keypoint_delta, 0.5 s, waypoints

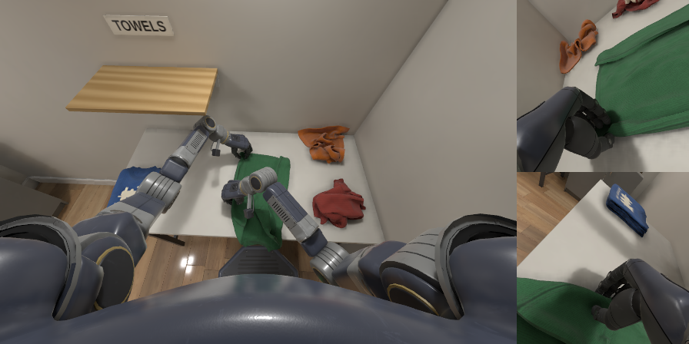R -100 677 248, 0 100 0, -99 0 16, 15, tips 15 30 124, 21 59 126, 4 61 126, -13 61 122, -28 62 109. L -73 679 480, 7 100 1, -99 7 -15, 15, tips 15 -30 124, 21 -59 126, 4 -61 125, -12 -62 121, -28 -61 110. Base. Head 0 60. Camera 695, 0 87 50, 100 0 0

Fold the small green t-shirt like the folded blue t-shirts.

R505501499486501502515501497t500509500i500489499m500490499r500490500l500488500 L504501501516499502486501498t500493500i500511499m500509500r500508500l500511500 B500500500 E500499
